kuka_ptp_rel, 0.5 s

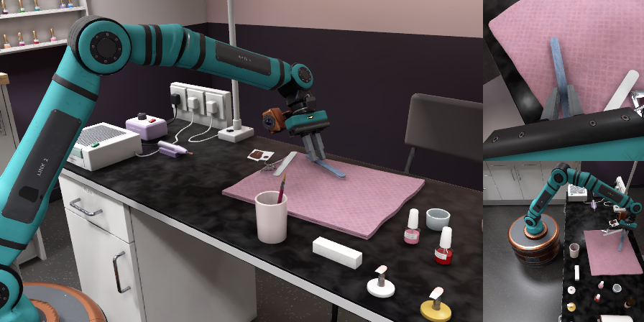R joints -27 30 82 -35 75 -74, 874 281 32, 20 -51 -84, -92 -38 1, 16. Camera 635 -939 529, 2 93 -38, 100 -4 -5

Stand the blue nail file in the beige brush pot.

PTP_REL {A1 -0.04, A2 -0.67, A3 -1.70, A4 0.34, A5 1.99, A6 -1.35}
GRIP(0.0)
